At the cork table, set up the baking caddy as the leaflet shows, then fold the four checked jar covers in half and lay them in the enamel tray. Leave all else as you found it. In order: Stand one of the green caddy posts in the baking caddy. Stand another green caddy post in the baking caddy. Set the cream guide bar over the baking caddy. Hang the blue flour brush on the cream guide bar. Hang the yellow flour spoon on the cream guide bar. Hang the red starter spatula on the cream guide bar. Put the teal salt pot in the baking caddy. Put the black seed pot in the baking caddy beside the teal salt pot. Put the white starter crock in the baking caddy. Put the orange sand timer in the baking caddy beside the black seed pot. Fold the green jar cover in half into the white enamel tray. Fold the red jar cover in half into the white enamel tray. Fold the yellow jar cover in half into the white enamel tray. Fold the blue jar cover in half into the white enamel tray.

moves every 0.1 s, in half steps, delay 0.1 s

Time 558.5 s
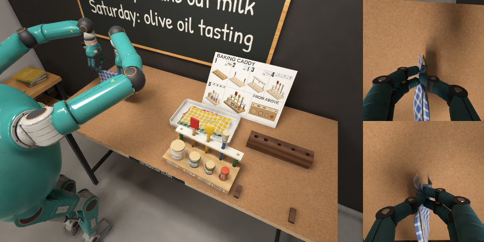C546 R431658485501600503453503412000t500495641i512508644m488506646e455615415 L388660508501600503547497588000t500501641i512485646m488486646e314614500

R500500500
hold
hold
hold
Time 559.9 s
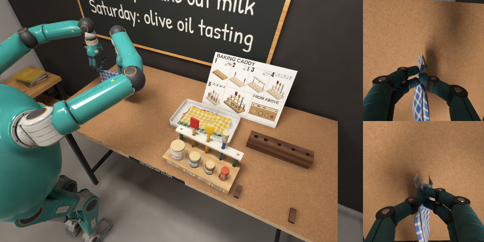C546 R432658485502600503453504412000t500495641i512508644m488506646e457615414 L390659507502600503546497588000t500501641i512485646m488486646e316614500

B502487500
B502484500
B503482500
B503480500
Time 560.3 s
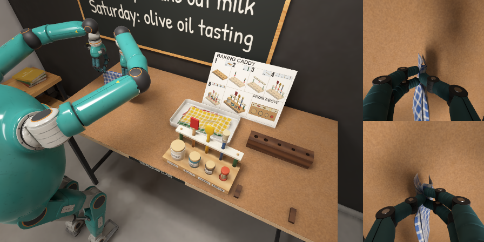C546 R438658482502600503453504412000t500495641i512508644m488506646e463615411 L396659505502600503546497588000t500501641i512485646m488486646e322614497

B503477500
B504475500
L502500499 B504473500
B504472499
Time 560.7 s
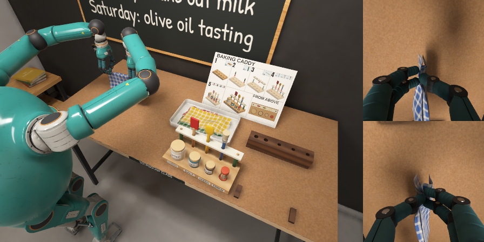C546 R448658478502600503453504412000t500495641i512508644m488506646e473615407 L405659501502600503547497588000t500501641i512485646m488486646e332614493

B505470499
B505468500
B505466500
B505464500
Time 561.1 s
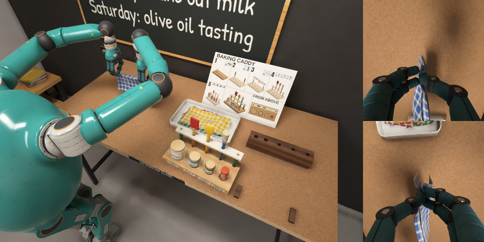C546 R461658474502600503453504412000t500495641i512508644m488506646e486615402 L418660497502600503547497588000t500501641i512485646m488486646e345614488

B506463500
B506463500
B506462500
B506461500
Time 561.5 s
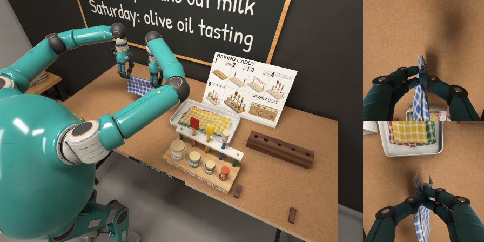C546 R476658468502600503453504412000t500495641i512508644m488506646e502615396 L434660491502600503547497588000t500501641i512485646m488486646e361614482

B506461500
B506460500
B506460500
B506461499
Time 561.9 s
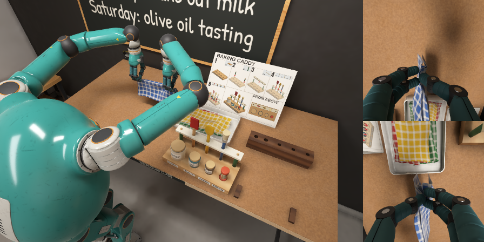C546 R490658462502600503453504412000t500495641i512508644m488506646e514615392 L448660485502600503547497588000t500501641i512485646m488486646e373614478

B506460499
B506460500
B506461500
B505462500
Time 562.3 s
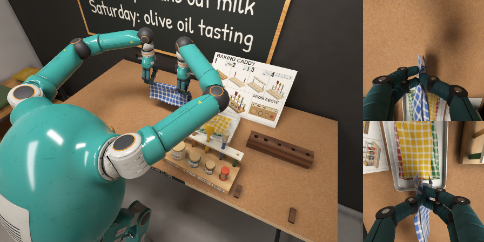C546 R509658455502600503453504412000t500495641i512508644m488506646e535615384 L467660478502600503547497588000t500501641i512485646m488486646e394614470

L498500501 B505463500
B505464500
B506466500
B505467500
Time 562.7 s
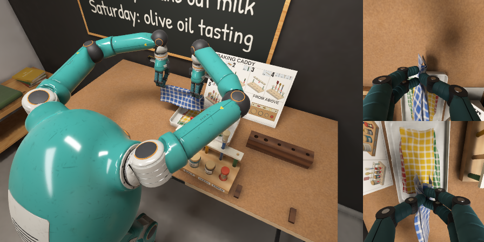C546 R524658449502600503453504412000t500495641i512508644m488506646e550615378 L482659472502600503547497588000t500501641i512485646m488486646e409614464

B505469500
B505470499
B504472499
B504474500
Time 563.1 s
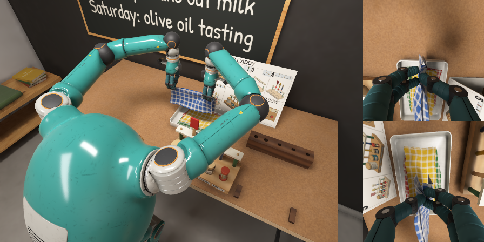C546 R535658444502600503453504412000t500495641i512508644m488506646e559615374 L493659468502600503547497588000t500501641i512485646m488486646e418614460

B504476500
B503478500
B503480500
B502483500
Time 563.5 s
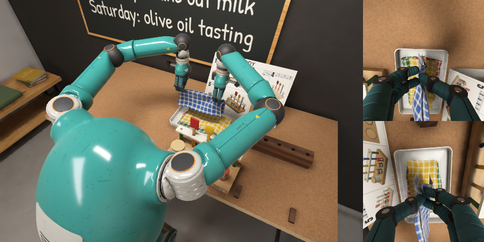C546 R547658440502600503453504412000t500495641i512508644m488506646e571615369 L505660463502600503547497588000t500501641i512485646m488486646e431614455

B502486500
B502488500
B502490500
B501493500
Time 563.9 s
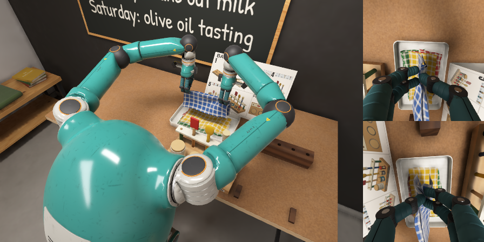C546 R552658438502600503453504412000t500495641i512508644m488506646e577615367 L510659461502600503547497588000t500501641i512485646m488486646e436614453

B500496500
hold
hold
hold
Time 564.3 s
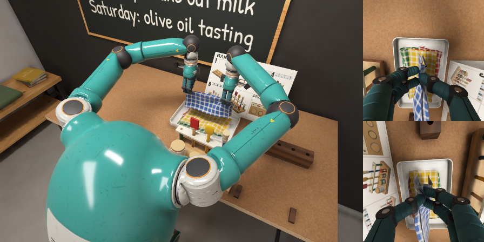C546 R554658437502600503453504412000t500495641i512508644m488506646e577615367 L511659460502600503547497588000t500501641i512485646m488486646e437614453

hold
hold
hold
hold
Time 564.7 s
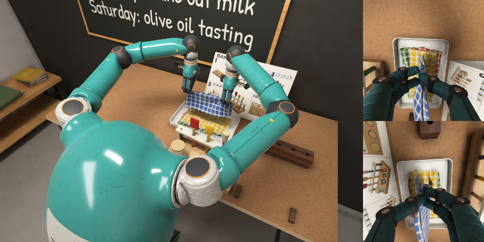C546 R554658437502600503453504412000t500495641i512508644m488506646e577615367 L511660460502600503547497588000t500501641i512485646m488486646e437614453

hold
hold
hold
hold
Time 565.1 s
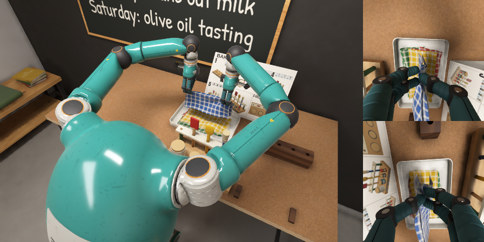C546 R554658437502600503453504412000t500495641i512508644m488506646e577615367 L511660460502600503547497588000t500501641i512485646m488486646e437614453

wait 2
R499500498 L499500498
R498500494498500501500 L498500494498500501500
R492502486497500502500 L492502486497500502500
R487502477495500504500 L486502478495500504500
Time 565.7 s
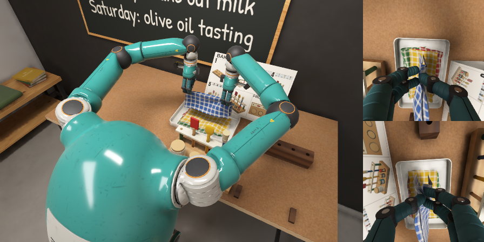C546 R553658436501600502453502412000t500495641i512508644m488506646e578615366 L511660459501600502547498588000t500501641i512485646m488486646e436614453

R484502472494500502500 L483502475494500502500
R484502472494500502500 L484502472492500503500
R485506474494500505500 L485506474494500505500
R486510475494500505500 L487510477494500505500
